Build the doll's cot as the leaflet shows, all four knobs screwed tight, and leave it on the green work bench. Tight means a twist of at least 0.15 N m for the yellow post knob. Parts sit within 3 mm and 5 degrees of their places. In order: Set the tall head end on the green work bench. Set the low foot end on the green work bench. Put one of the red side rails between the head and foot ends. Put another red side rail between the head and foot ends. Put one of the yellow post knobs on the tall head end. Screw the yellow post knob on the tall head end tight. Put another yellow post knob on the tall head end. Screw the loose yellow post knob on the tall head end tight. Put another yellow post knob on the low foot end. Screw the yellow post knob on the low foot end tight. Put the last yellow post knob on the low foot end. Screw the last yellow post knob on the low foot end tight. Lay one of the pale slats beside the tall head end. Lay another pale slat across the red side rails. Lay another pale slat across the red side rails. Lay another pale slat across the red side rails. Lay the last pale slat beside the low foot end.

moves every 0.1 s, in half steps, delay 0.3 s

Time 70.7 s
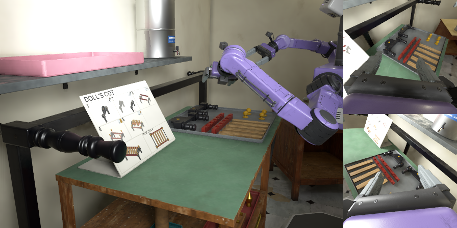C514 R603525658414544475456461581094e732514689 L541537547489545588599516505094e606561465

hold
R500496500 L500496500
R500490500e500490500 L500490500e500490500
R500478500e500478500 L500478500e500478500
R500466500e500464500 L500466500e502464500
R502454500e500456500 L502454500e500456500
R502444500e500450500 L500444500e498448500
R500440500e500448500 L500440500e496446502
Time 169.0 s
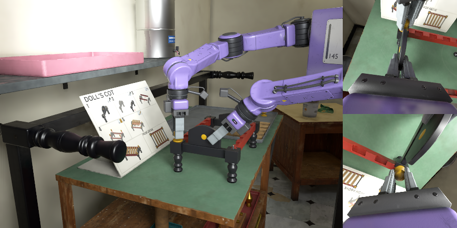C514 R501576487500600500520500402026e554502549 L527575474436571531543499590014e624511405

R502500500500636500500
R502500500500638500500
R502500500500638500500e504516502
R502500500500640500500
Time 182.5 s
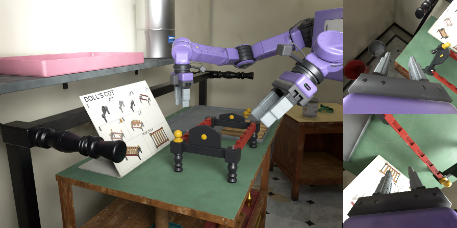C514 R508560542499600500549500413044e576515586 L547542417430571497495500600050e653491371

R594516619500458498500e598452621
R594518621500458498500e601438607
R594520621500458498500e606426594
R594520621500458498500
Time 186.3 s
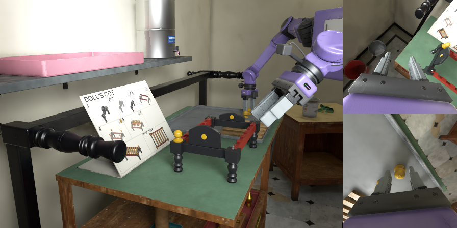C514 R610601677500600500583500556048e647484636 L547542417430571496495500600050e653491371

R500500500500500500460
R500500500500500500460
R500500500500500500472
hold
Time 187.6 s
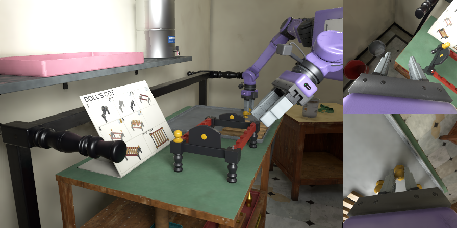C514 R610601677500600500583500556027e648483635 L547542417430571496495500600050e653491371

R461422424498452500500e528442482
R451434397498434500500e522448482
R446446381498426500500e514454483
R445458369498420500500e503464486
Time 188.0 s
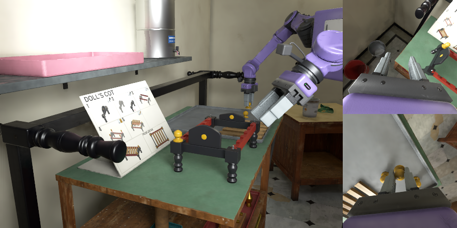C514 R608590674500600501578500562027e652475634 L547542417430571496495500600050e653491371

R448464365498418500500e497470490
R450468363498418500500e489478493
R450470363498418500500
R450472363498418500500
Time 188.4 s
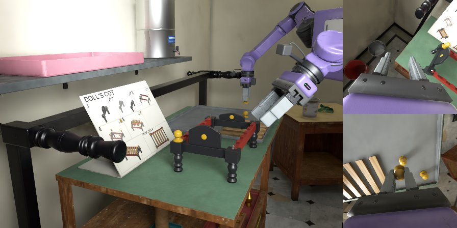C514 R598578650500600501538500593027e655465630 L547542417430571496495500600050e653491371

R450474363500416500500
R450476363500416500500e455512512
R452478361498418500500e441520513
R452480361498418500500
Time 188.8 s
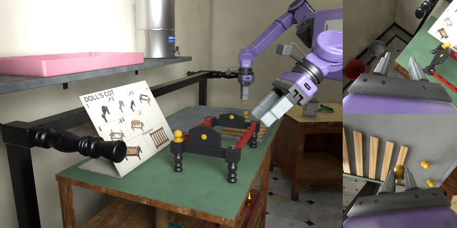C514 R588573625500600500486500599027e651463630 L547542417430571496495500600050e653491371

R452480361498418500500
R454482361500418500500
R454482361498418500500
R456484362498418500500
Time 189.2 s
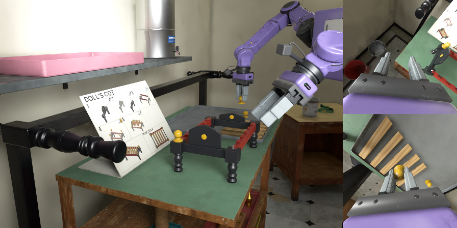C514 R580568599500600500437500577027e640469633 L547542417430571496495500600050e653491371

R456484362498418500500
R456486360500418502500e383640460
R456486358500418502500
R458486358500418502500
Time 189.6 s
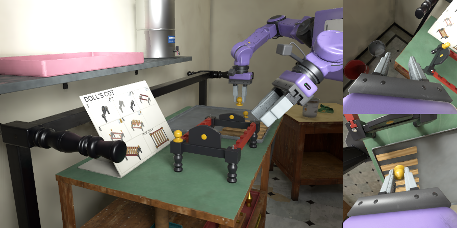C514 R572565577501600500409500540027e626484635 L547542417430571496495500600050e653491371

R460488358500416500500
R460490358500416500500
R460490358500416500500e394528384
R460492358498418500500e406514379
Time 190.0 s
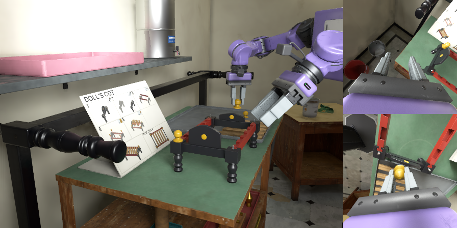C514 R563563548500600500402500482027e599510620 L547542417430571496495500600050e653491371

R460494358498416500500e419502376
R460496358498416502500e431490373
R463498356498416502500e443484371
R463502356498418502500e456482366
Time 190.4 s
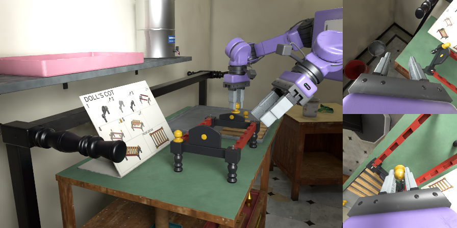C514 R556561521501600501425501434027e580513597 L547542417430571496495500600050e653491371

R464506358498418500500e468480361
R466514360496418500500e482484360
R470522365496422500500e498488363
R478536386496434502500
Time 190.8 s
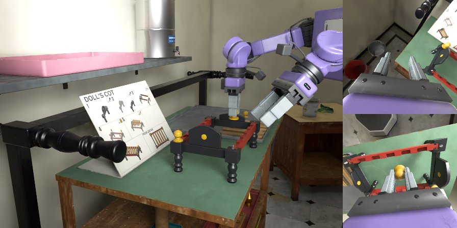C514 R549561495500600501469502405027e571509571 L547542417430571496495500600050e653491371

R484544410496450502500
R493544445498470502500
R496534474498486500500
R499522494
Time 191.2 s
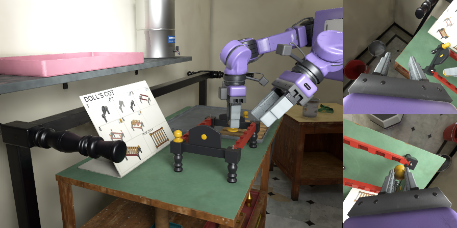C514 R544565471500600501516501401027e572508548 L547542417430571496495500600050e653491371

R500510502498498500500
hold
hold
hold
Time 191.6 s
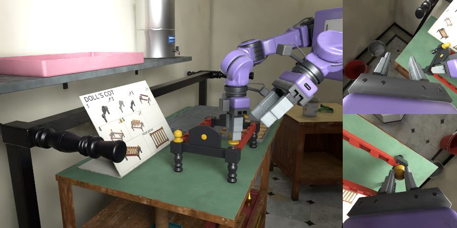C514 R543571466500600501525501403026e573509544 L547542417430571496495500600050e653491371

hold
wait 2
R498500502
hold
hold
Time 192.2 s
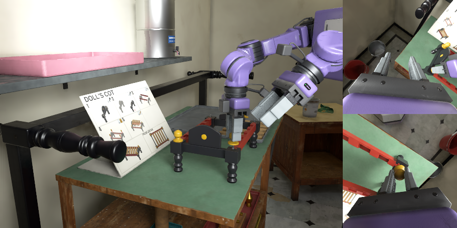C514 R543571466500600500526500403026e573509544 L547542417430571496495500600050e653491371

hold
R502500500
R502502498
R502506498
R502510498
R502516498
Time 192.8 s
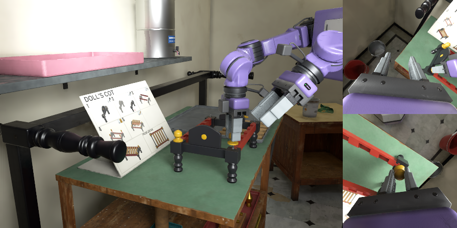C514 R543571466500600500526500403026e573509544 L547542417430571496495500600050e653491371

R502518500
R502516500
R500510500
R500506500
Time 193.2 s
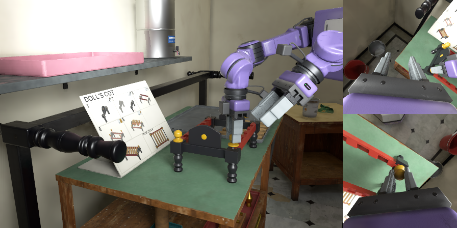C514 R543573466500600500526500403026e574510544 L547542417430571496495500600050e653491371

hold
hold
hold
R500502500500548500500
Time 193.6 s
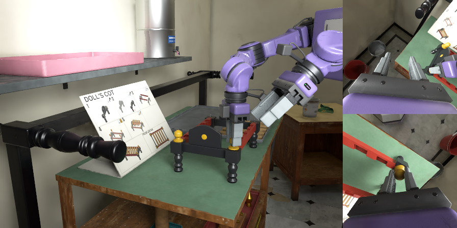C514 R543575466500600500526500403026e574511543 L547542417430571496495500600050e653491371

R500502500500596500500e506520501
R500502500500628500500
R500502500500634500500
R500502500500634500500e512528497
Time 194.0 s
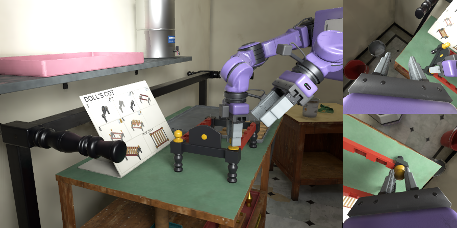C514 R543575466500600500500500400026e574512544 L547542417430571496495500600050e653491371

R500502500500634500500
R500502500500636500500 L500500500
R500502500500636500500
R500504500500634500500e515530493
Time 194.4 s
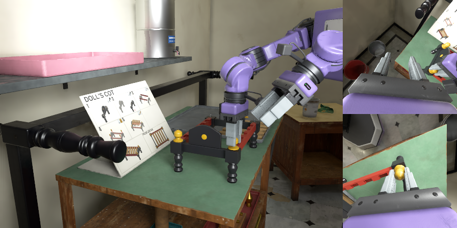C514 R543575466500600500432500427026e575516543 L547542417430571496495500600050e653491371

R500504500500634500500
R500504500500634500500
R500504500500634500500
R500504500500634500500e519526488
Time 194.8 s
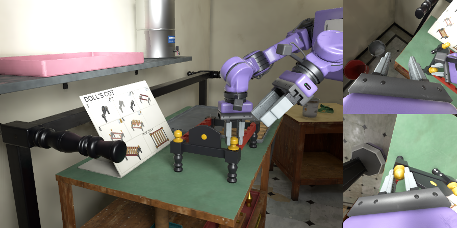C514 R543575466500600500400500504026e578520542 L547542417430571496495500600050e653491371

R500504500500634500500
R500504500500634500500
R500504500500634500500e522526484
R500504500500634500500
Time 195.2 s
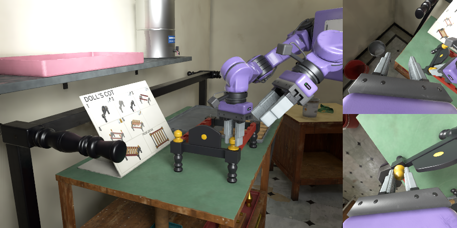C514 R543575466500600500447500585026e582526541 L547542417430571496495500600050e653491371

R500504500500634500500
R500504500500634498500e513512489
R500504500500634498500e507506495
R500504500500634498500e502502498
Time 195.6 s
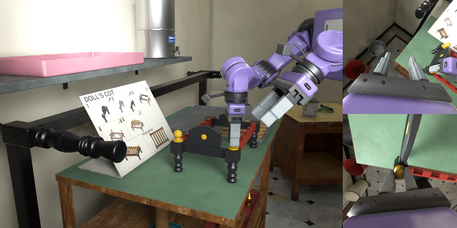C514 R543575466500600500519500598026e584530539 L547542417430571496495500600050e653491371

R500504500500634500500e500500500
R500504500500634500500e498498500
R500504502500634498500
R500504502500634498500e504504496
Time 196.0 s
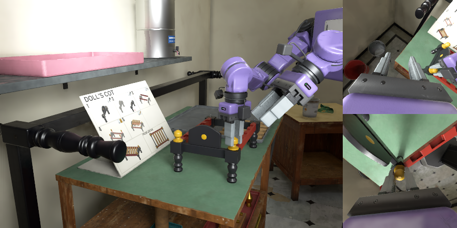C514 R543575466500600500592500540026e586531538 L547542417430571496495500600050e653491371

R500504500500626498500
R502504500500586500500
R502504500500540500510
hold
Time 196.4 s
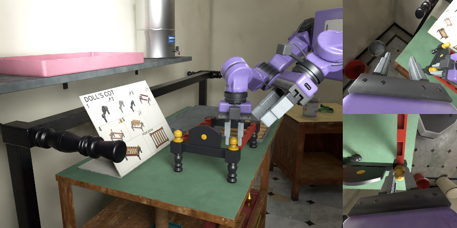C514 R543575466500600500594500467026e587531537 L547542417430571496495500600050e653491371

R500502500
R500498500500500500500
R500498502500492500500
R500500500500450500500
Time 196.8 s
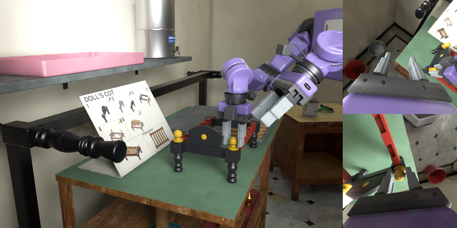C514 R543576466500600500582500443036e588532537 L547542417430571496495500600050e653491371

R500500500500404500500
R500500500500372500500
R500498502500364500500
R500500502500362500500
R500500500500362500500
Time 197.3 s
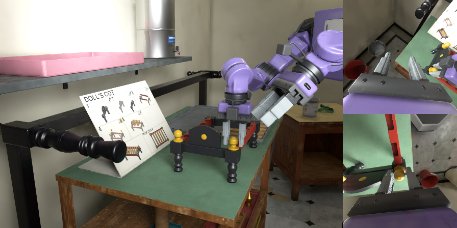C514 R543576466500600500597500477036e585530538 L547542417430571496495500600050e653491371

R500500500500362498500e483478509
R500498500500362498500
R500498500500362500500
R500500500500362500500
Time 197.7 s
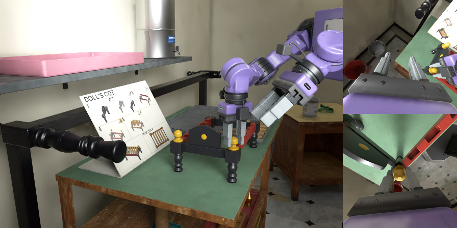C514 R543576466500600500579500561036e581525541 L547542417430571496495500600050e653491371

R500500500500360500500
R500500500500360500500
R500498502498362500500e487480507
R500500502498362498500
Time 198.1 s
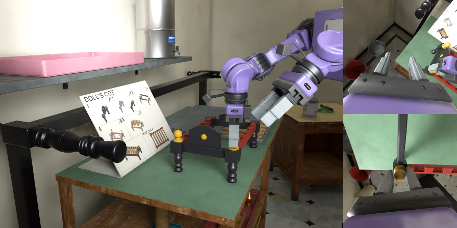C514 R543576466500600500513500599036e579522542 L547542417430571496495500600050e653491371

R500500500500362498500
R500500500500362500500
R500498500500362500500
R500498500498362500500e492480503
